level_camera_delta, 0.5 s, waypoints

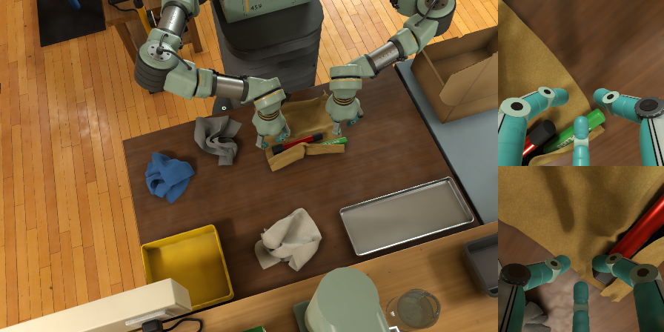R -18 1114 601, 0 100 0, 41 0 -91, 29, tips 0 -22 147, 20 11 147, -20 11 147. L 198 1114 642, 8 100 1, 99 -8 9, 32, tips 0 24 146, 21 -12 147, -21 -11 146. Base. Camera 1953, -7 91 42, 100 7 0

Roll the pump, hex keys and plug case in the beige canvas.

R498493480500461500499t500500500i500500500m500500500 L519498488502552502501t500500500i500500500m500500501 B500500500
